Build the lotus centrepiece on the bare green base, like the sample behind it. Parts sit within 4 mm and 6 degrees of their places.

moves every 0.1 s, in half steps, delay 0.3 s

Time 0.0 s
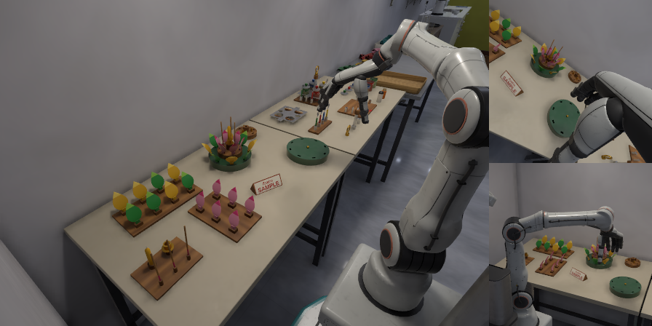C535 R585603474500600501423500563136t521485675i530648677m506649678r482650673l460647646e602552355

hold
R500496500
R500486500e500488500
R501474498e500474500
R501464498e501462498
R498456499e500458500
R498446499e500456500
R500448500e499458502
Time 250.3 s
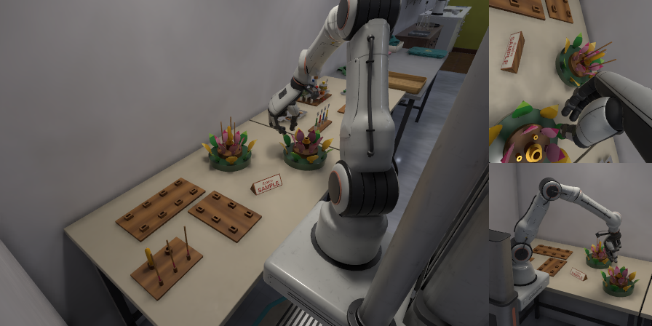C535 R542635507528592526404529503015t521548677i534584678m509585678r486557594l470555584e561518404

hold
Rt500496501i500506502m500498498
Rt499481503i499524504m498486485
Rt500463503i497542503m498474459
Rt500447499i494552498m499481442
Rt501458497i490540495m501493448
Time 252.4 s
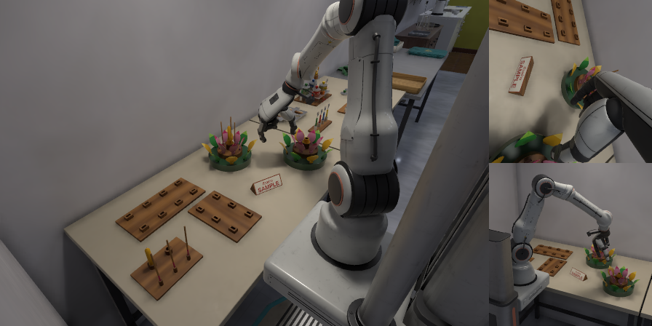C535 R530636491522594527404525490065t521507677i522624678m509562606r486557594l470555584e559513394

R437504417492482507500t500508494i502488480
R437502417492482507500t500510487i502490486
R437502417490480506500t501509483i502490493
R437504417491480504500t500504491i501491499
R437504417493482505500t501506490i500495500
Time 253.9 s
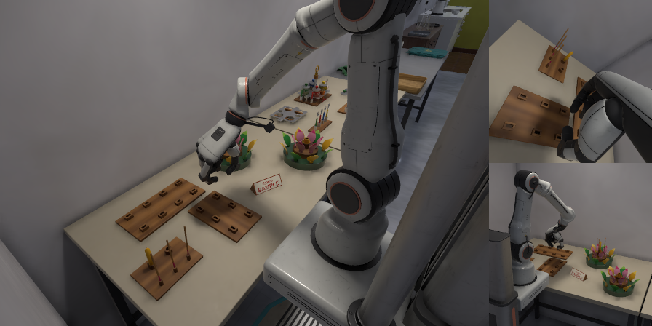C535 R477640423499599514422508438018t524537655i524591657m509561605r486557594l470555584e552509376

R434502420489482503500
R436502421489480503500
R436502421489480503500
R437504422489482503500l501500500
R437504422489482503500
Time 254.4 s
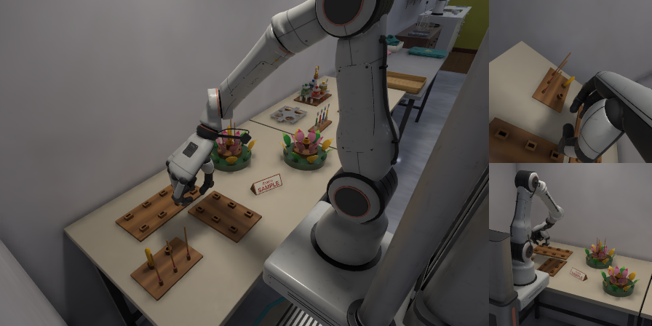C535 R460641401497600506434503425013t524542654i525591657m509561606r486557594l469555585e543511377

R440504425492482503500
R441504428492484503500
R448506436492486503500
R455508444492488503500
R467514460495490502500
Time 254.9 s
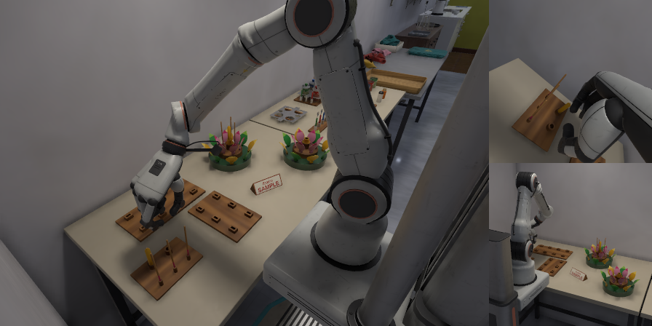C535 R442642379496600498449496414013t524542654i525591657m509561606r486557594l470555585e531515378

R481518476495494502500
R493514492
hold
R502498501
hold
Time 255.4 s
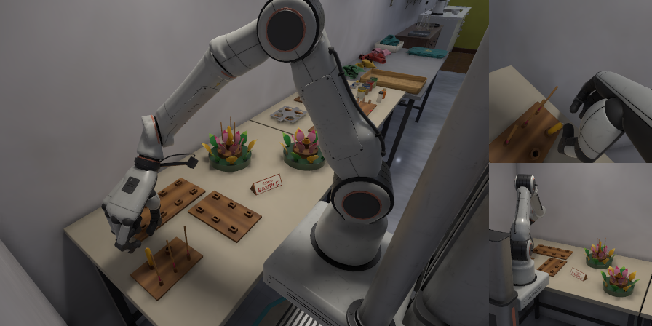C535 R432646365497600493459492409013t524542654i525591657m509561606r486557594l470555585e520520377

hold
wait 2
R505498503
hold
R504498502
hold
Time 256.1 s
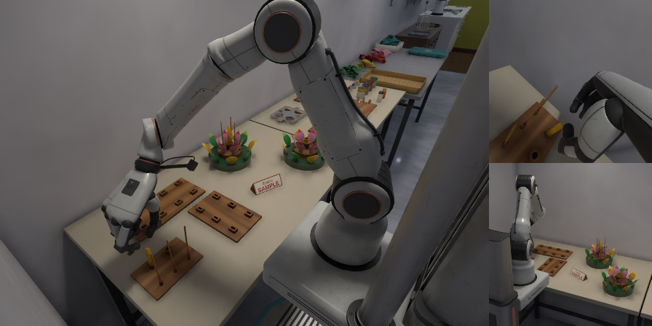C535 R431647365496600492458491410013t524542654i525591657m509561606r486557594l470555585e519520377

hold
R502514501
R500532500
R500546500
R502548501
R504542500
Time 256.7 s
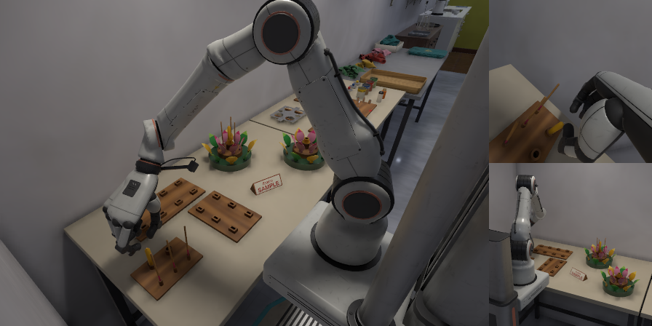C535 R432649366496600492458491409013t524542654i525591657m509561606r486557594l470555585e518521378

R504532502
R504518502
hold
R503498499
Rt500503500i500497500
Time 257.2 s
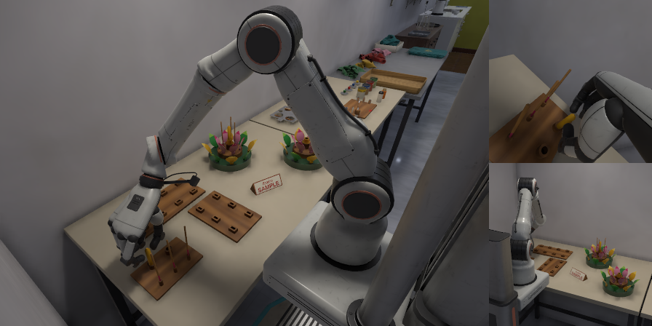C535 R431660366496600492458491410013t524542654i525591657m509561606r486557594l470555585e512526380

Rt500505500i500495500
Ri500495500
Rt500503500i500495500
Rt501502500i501494500
Rt500502500i501494500
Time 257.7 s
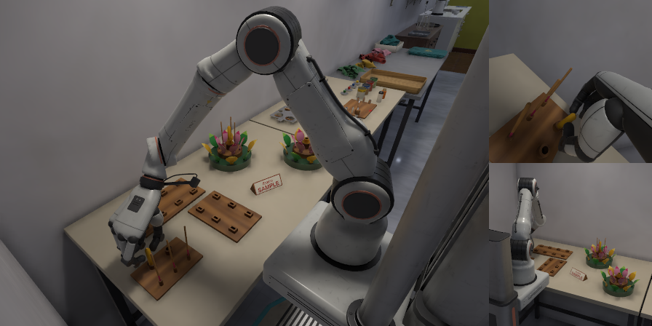C535 R431661366496600492458491410008t524545654i525588657m509561606r486557594l470555585e511526380

Rt500503500i501494499
Rt500504500i501494500
Rt500500499i500499499
Rt500502498i500497498m500500497r500501498l500500498
Rt501503498i501496497m500499495r500500496l501500496
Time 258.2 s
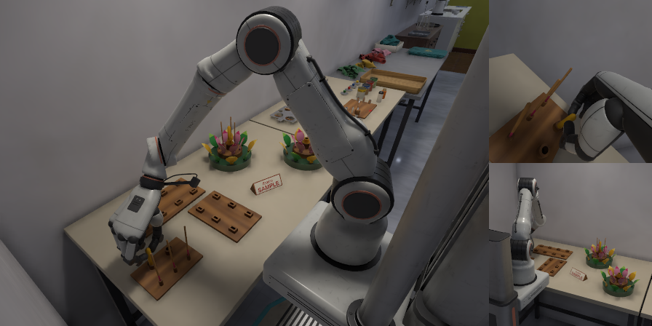C535 R431661366496600492458491410001t524548655i526580657m509561606r486557594l470555585e511526380

Rr500500496
Rt501505499m500500495r500500496l501501496
Ri500496499m500500495r500500496l501501496
Rr500500496
R502494501m500500496r500501496l500501497
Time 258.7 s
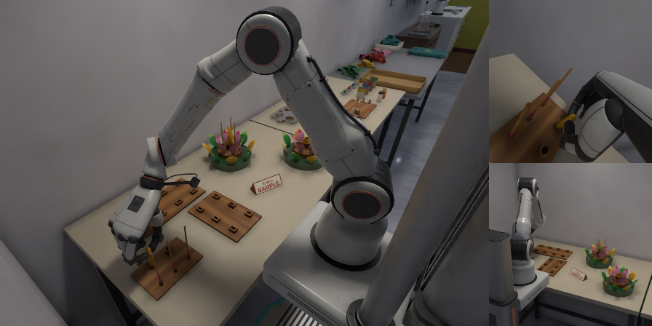C535 R431661366496600492458491410000t524548654i527579656m509561601r486557590l470555581e511526380

R502482501m500500496r500501496l500501497
R504468502
R507454504m500500496r500501496l500501497
R514446512500504500500
R539456538500510500500i501495497m500501497r499501497l500501498
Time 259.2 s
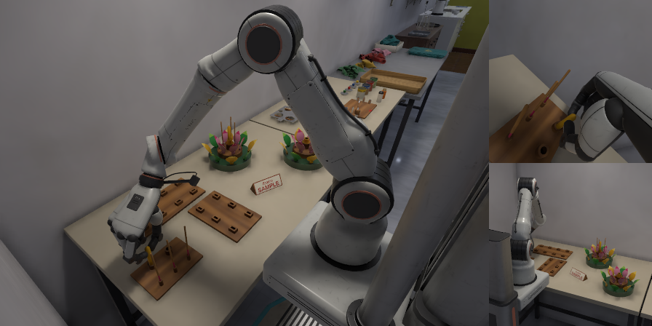C535 R431658366496600492458491409000t524549655i526579657m509561594r486557584l470557576e512525380

R563470565500516500500m500502498r499502498l500501498
R578480580500520500500
R582482584499522497500
R585482588499522497500i501496498m500501499r500502499
R586482590501522498500
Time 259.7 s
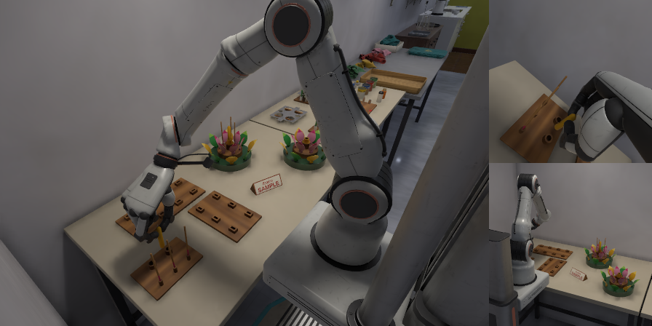C535 R441648376494600493450491414001t524549655i526579657m509562590r486559580l469559572e524518380

R588484590502522496500
R588484590502522496500
R586484590502522496500
R586484590502522496500
R586484590502522496500
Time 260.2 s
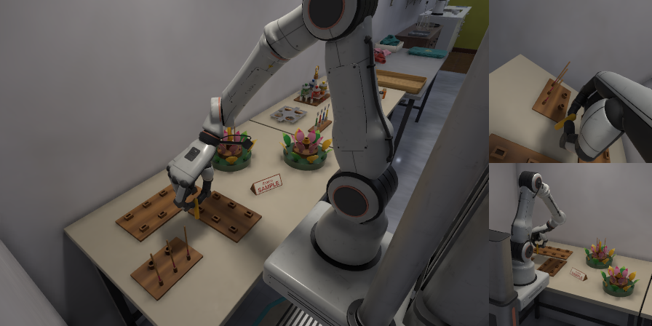C535 R463643400492599493433490426001t524549655i526579657m509564589r486561579l469559572e540512382

R588484590500522496500
R588484590500522496500
R586484590502522496500
R586484590502522496500
R586482590502522496500
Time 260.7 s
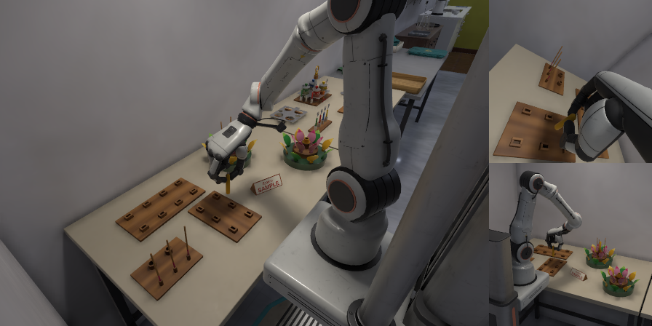C535 R486639424491599494419489442001t524549655i526579657m509564589r486561579l469559572e551511383

R586482590502522496500
R584484590500522496500
R585484592500522496500
R587484593502522496500
R586484590502522496500
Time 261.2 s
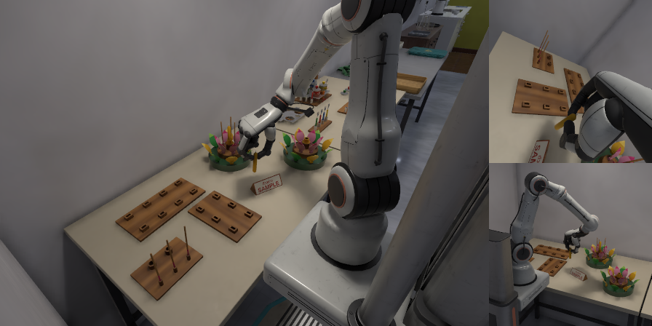C535 R508634448490599497409490460001t524549655i526579657m509564589r486561579l469559572e558511387

R586484590502524496500
R586482590502524496500
R586482590501522498500
R584484590501522498500
R584486590502522496500
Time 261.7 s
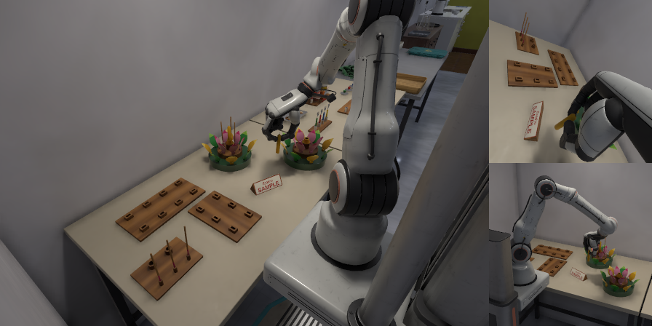C535 R531630473491600498402490481001t524549655i526579657m509564589r486561579l469559572e564514397

R581486586504522497500
R579486582503522499500
R571490576503520499500
R562498567504518497500
R540512544504512497500
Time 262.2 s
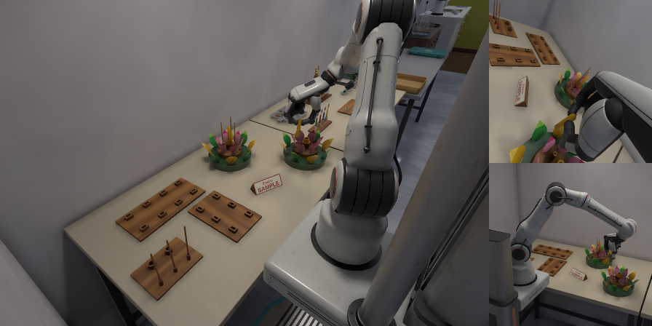C535 R553625497491600500400491501001t524549655i526579657m509564589r486561579l469559572e572521409

R518522521
R505518507
hold
hold
hold
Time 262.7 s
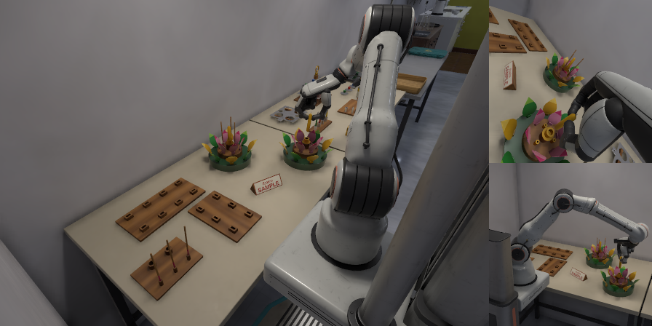C535 R565628509491600501401491512001t524549655i526579657m509564589r486561579l469559572e578528417

hold
hold
R497498496
R497498494
hold
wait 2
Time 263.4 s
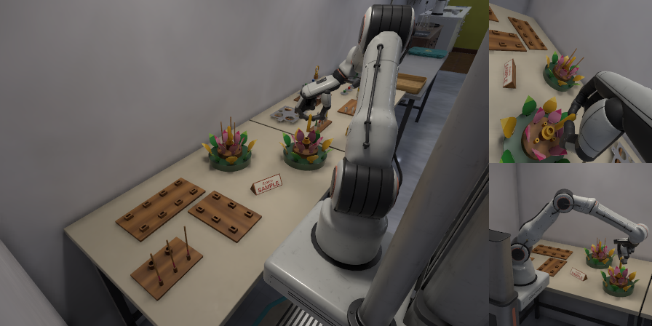C535 R565628509491600502401491512001t524549655i526579657m509564589r486561579l469559572e578528417

R499502497
R498504499
R498508499
R499508497
R499508497499502497500
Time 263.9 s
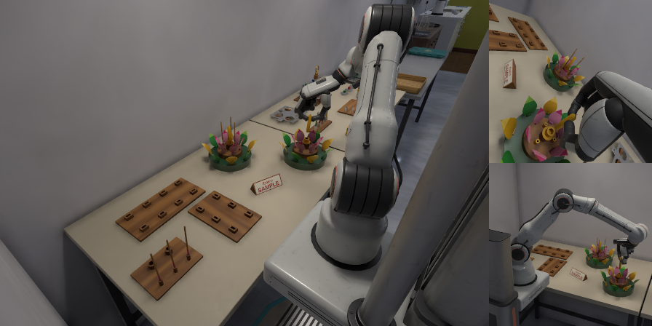C535 R564628509491600502401491512001t524549655i526579657m509564589r486561579l469559572e578528417

R499508497
R499508497
R499508497
R498508499
R498508499
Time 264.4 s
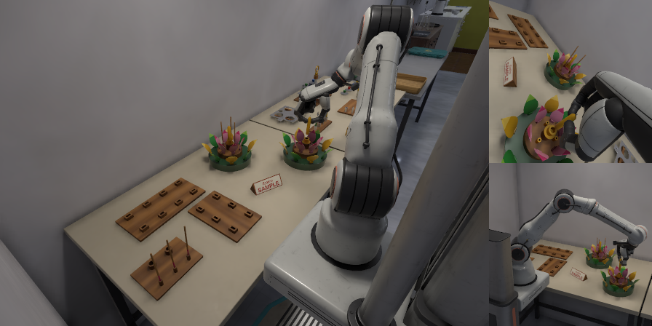C535 R564631509493600501401493512001t524549655i526579657m509564589r486561579l469559572e578528418

R499508497501500498500
R499506497
R499506497t501505498i500496499
R499508497
R499508497
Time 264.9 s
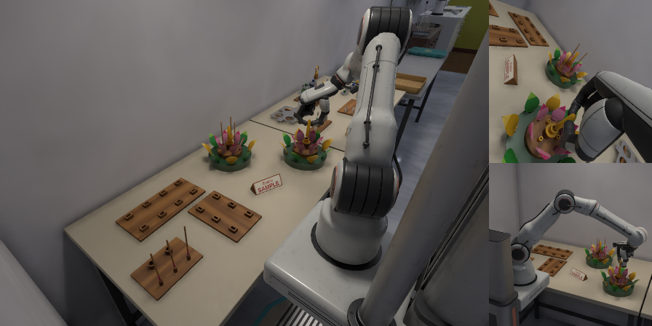C535 R564634509493600502401493512001t524549655i526579657m509564589r486561579l469559572e578529418

R499508497
R499508497
R499510497
R499498497
hold
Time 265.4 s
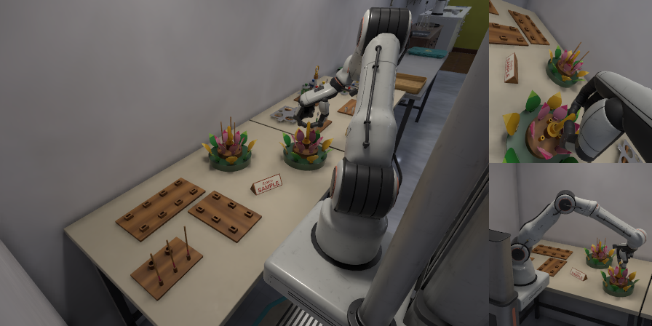C535 R564636509493600502401493512001t525549654i526579657m509564589r486561579l469559572e578530419

hold
hold
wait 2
R501480498
R501464498
R501456498
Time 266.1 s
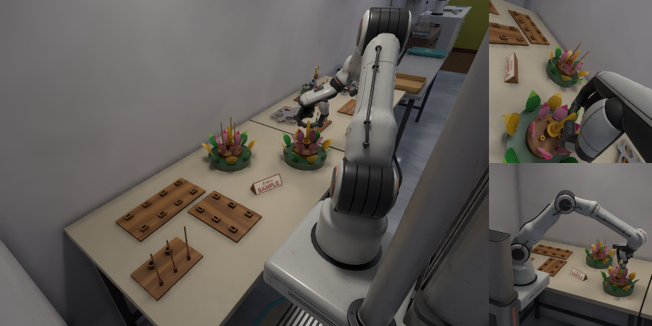C535 R564636509493600502401493512001t525549654i526580658m509564589r486561579l469559572e578530419

R501464498
R501478498
hold
hold
hold
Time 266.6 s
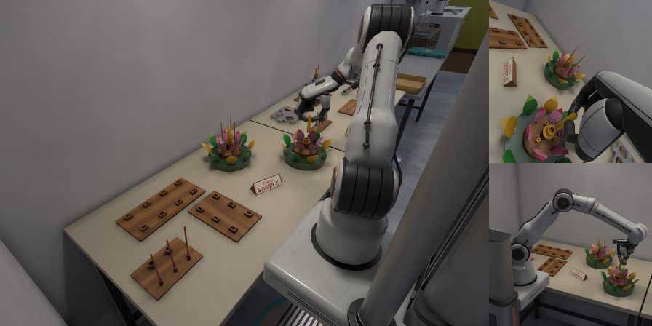C535 R565629509493600502401493512001t525549654i526580658m509564589r486561579l469559572e578528417

R499502497
R499506497501500503500i501495497
R499510497
R500510496501500503500
R499510497501500503500
R499508497501500503500
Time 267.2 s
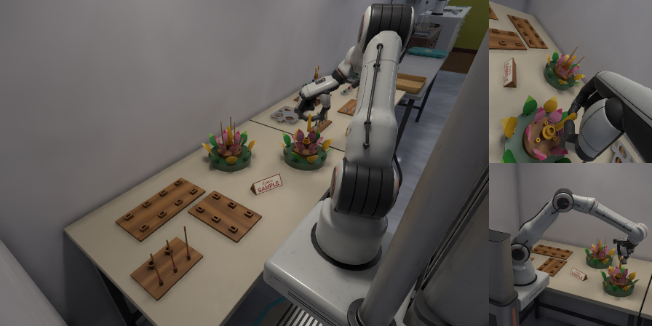C535 R565629509493600502401492512001t525549654i526580658m509564589r486561579l469559572e578528417

R499508497501500503500
R499508497501500503500
R501510498501500503500
R501510498501500503500
R499508497
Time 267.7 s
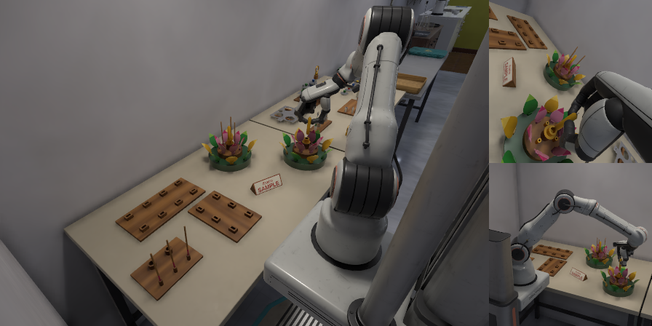C535 R564632509490599502401490512001t525549654i526579657m509564589r486561579l469559572e579529418

R497506496
R499506497
R501508498
R501508498
R498508499
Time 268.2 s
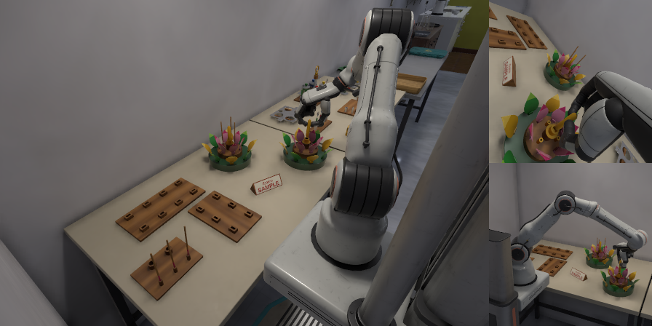C535 R564635509488599503401488512001t525549654i526579657m509564589r486561579l469559572e580530419

R499508497
R499510497
R499510497
R499508497
R499508497
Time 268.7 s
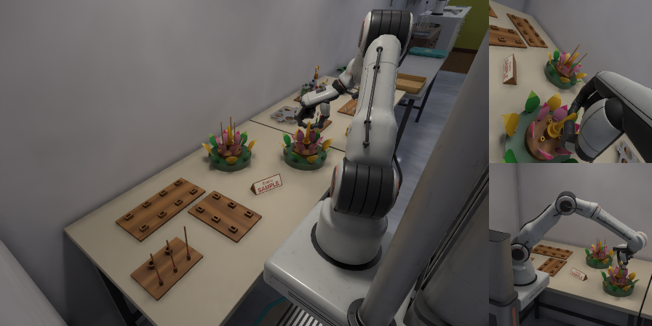C535 R565638509488599503401488512001t525549654i526579657m509564589r486561579l469559572e580531420

R499508497
hold
hold
hold
hold
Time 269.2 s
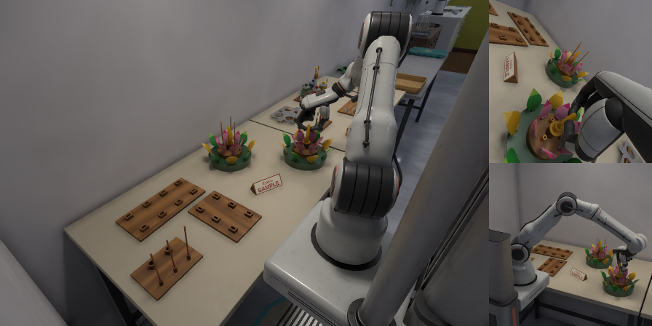C535 R565640509488599503401488512001t525549654i526579657m509564589r486561579l469559572e580532421

Rt500502500i500497499
Rt500500499i500499500
Rt500499500i500501500
Rt500498500i500502500
Rt500498500i500503500
Rt500497500i499503500
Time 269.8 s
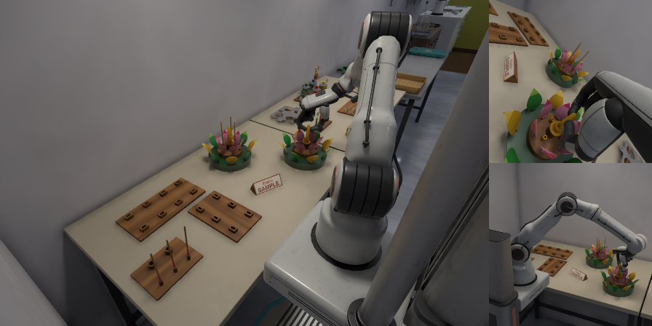C535 R564640509488599503401488512002t525548654i526580658m509564589r486561579l469559572e580532421

Rt500492500i499510499m500499506r500498505l501498505
Rt500495500m500499508l500498504
Rt500498500m499501510r500497510l501497508
Rm499500509l501499505
Rm500499508r500500505
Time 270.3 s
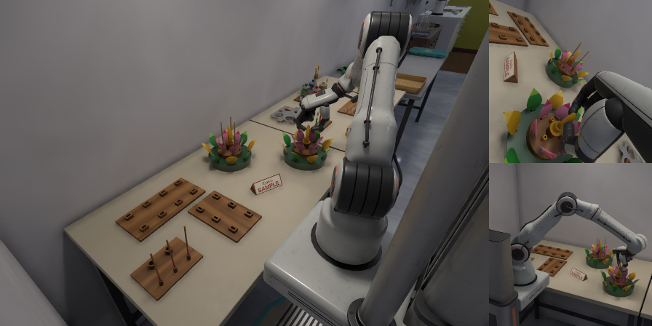C535 R565640509488599503401488512011t524542654i525587657m509563592r486560582l469558574e580532421

Rm500498506r500500503l500500502
Rm500500503r500500503l500500502
Rm500500501l500500502
Rm500500501r500500503l501500503
hold
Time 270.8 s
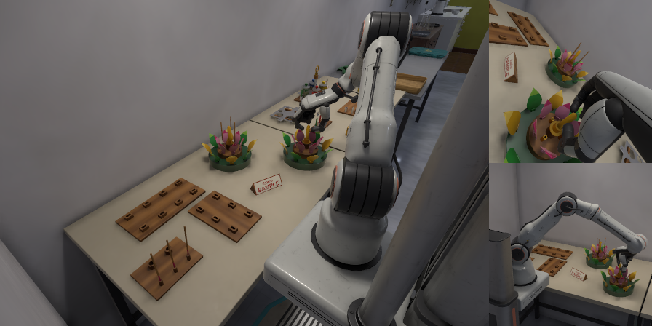C535 R564640509488599503401488512013t524542654i525592657m509562604r486558590l470556580e580532421

hold
R499484497
R499468497
R501452498
R499442497
R498426499
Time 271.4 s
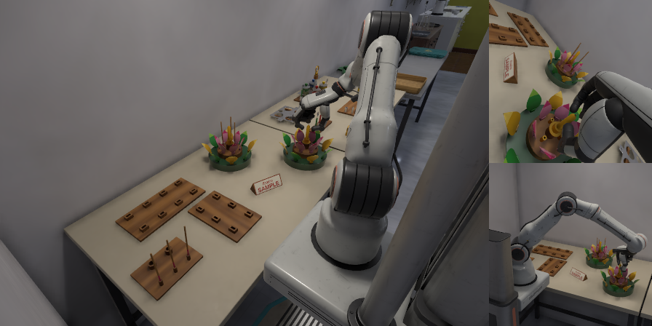C535 R564638509488599503401488512013t524542654i525592657m509561605r486558594l470556584e580531420

R495412497t500502500i500497499
R489404494500502500500t500501500i500498499m500500499r500500499
R482400491t500504499i500496498m500500496r500500496l500500497
R472400485500506500500t500499500i500499500m500501500r500499500l500500501
R459402479500510500500t500501500i500498500m500500499r500500499l500500499
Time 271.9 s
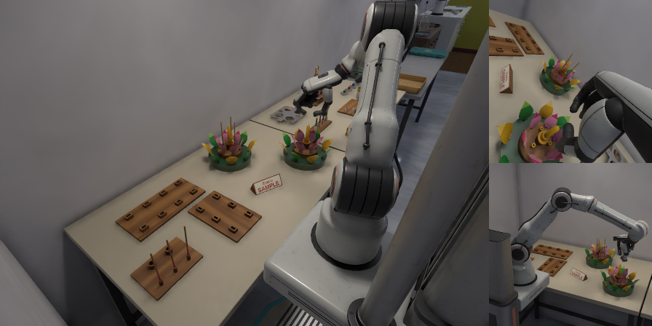C535 R564619509488599503402488512012t524543654i525591656m509561605r486558594l470556584e578526415

R442414469500512500500t500500501i500500501m500500503r500500502l500500502
R422428463503516499500t500501500i500499500m500500501
R405450457503520499500t500501500m500500502
R396468449503522499500
R391486445504524500500
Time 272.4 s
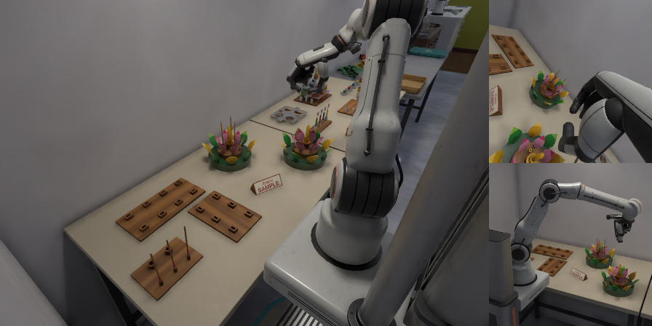C535 R553595504489599505403488521009t524544655i525589656m509561604r486557593l470556584e572517401

R390494439504524500500
R391498433504524500500
R396500432505526498500
R400500424505526498500
R404498420504524500500
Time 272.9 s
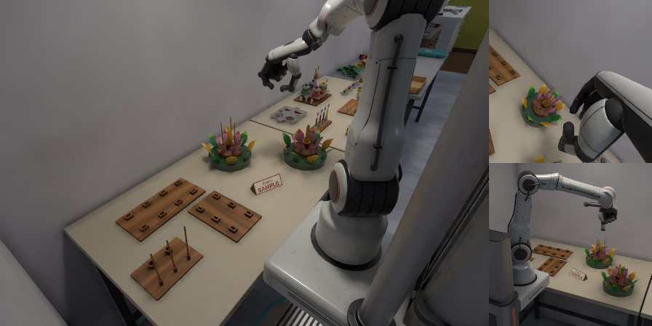C535 R522589488493599510410489543009t524545654i525589656m509561605r486557594l469556584e562508371

R417498422503522499500
R431500430503518499500
R439500432503516499500
R447498434502516501500
R450498435502516501500
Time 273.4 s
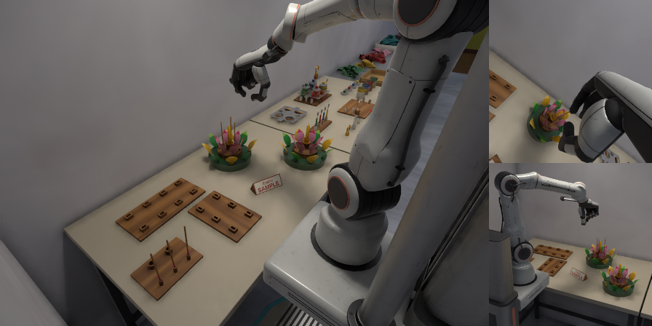C535 R500589470498599514421490560009t524545654i525589656m509561605r486557594l469556584e566508352

R454500433500514500500
R456500429498514499500
R457500427500516500500
R458500421501516498500
R460500413499516497500
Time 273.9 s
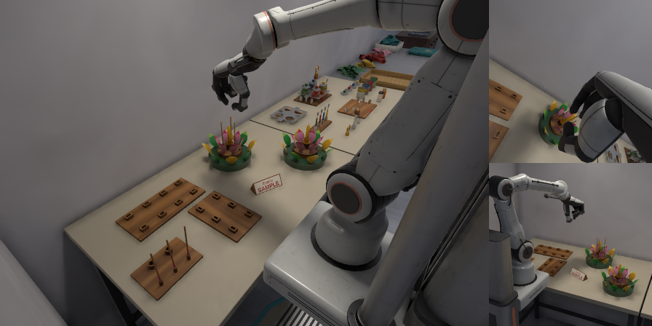C535 R486589452501599516430489571009t524545654i525589656m509561605r486557594l469556584e577510344

R459498406499518497500
R462500401499518497500
R465500395499518497500
R467502392499518497500
R466502389497518496500
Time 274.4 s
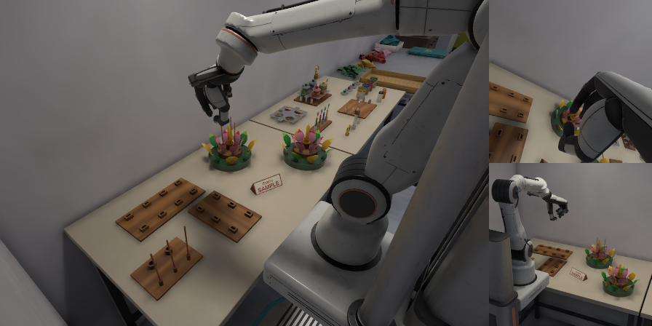C535 R475589428505598517442489581009t524545654i525589656m509561605r486557594l469556584e587512349

R466508389496518495500
R465516391496518495500
R468534397496518495500
R473552409496516495500
R478572425496514495500
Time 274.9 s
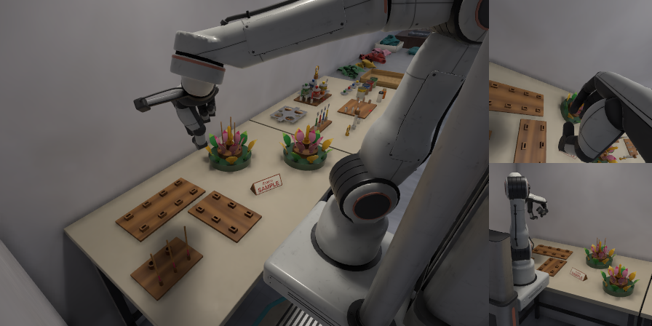C535 R467589398509598517457488589009t524545654i525589656m509561605r486557594l469556584e583510362

R484582444496510495500
R488588462495506497500
R492590476496504498500
R499590486496504498500
R502586492
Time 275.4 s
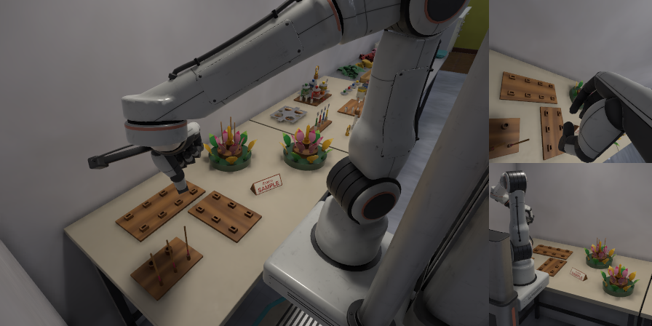C535 R460606377513598516468489594009t524545654i525589656m509561605r486557594l469556584e562507362

R502570496
R503554499
R504530502
hold
R502500501499500502500
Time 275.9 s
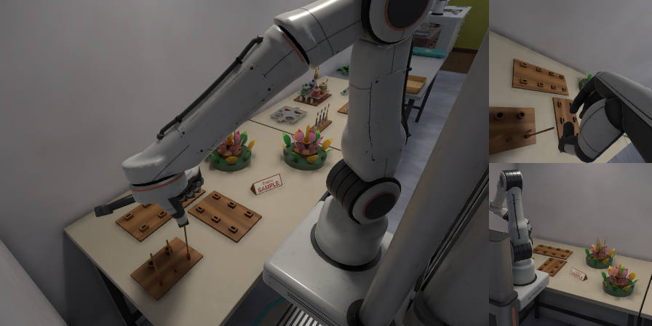C535 R459628374515598515470490595009t524545654i525589656m509561605r486557594l469556584e547509358

R502498501
R502500501
R504512500499500502500
R507530495499500506500
R507544495
R506550497500500504500
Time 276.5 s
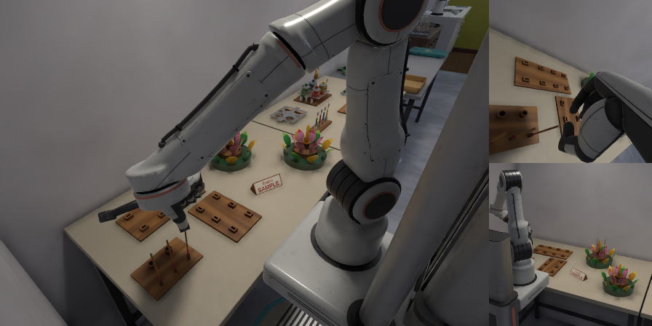C535 R459630374514598514470490595009t524545654i525589656m509561605r486557594l469556584e546509357

R503548499
R502540501
R501524503
hold
R502500501
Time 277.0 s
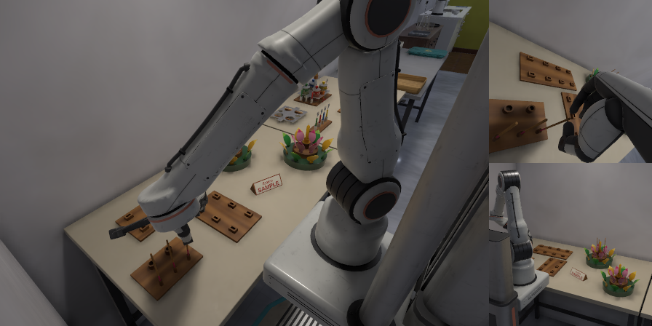C535 R460642372511598514470489595009t524545654i525589656m509561605r486557594l469556584e540511355

Ri500499500
Rt500504500i501495500
hold
Rt500504500i501495500
Rt500503500i500495500
Ri500495500
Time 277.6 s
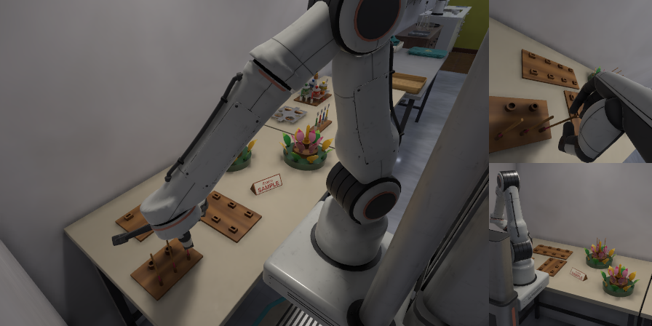C535 R460645373510598514470490595008t524545654i525588656m509561605r486557594l469556584e537511355

Rt500503500i500495500
Rt500503500i501495500
Rt500504500i501495500
Rt500504500i501495500
Rt500499500i500499500
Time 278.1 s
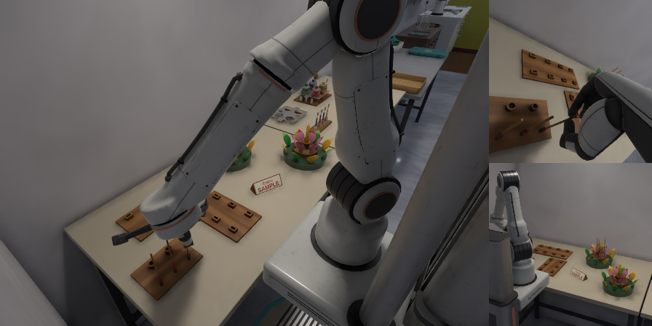C535 R460645373510598514470490595000t525550655i526580657m509561605r486557594l469556584e537511355

Rt500501499i500498499m500500499r500500499l501500499
Rt500502498i500498498m500500496r500500496l501500496
Rt500504498i500497498m500499495
Rm500500495r500500496l501500496
Rm500500495r500500496l500501497
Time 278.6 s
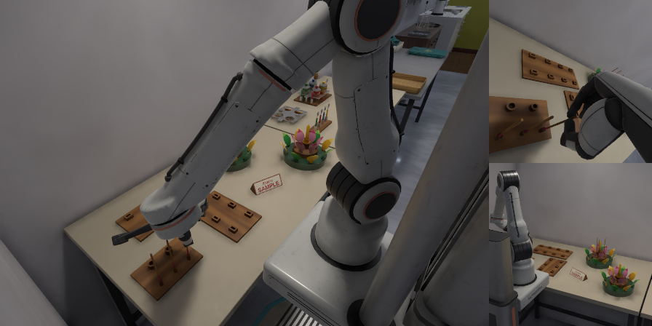C535 R460645373510598514470490595000t524552655i527576657m509561605r486557594l470556584e537511355

Rt501503499m500500496r500500496l500501497
Rm500500496r499501496l500501497
hold
Rm500501497r499502498l500501498
R503498504
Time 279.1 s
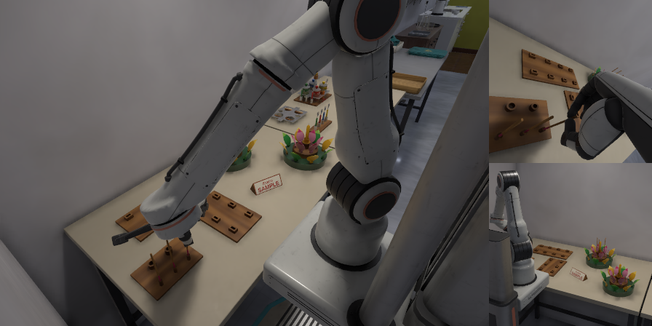C535 R460645373510598514470490595000t524553654i526575656m509561598r486557587l470557578e537511355

hold
hold
hold
hold
R499498502499500497500
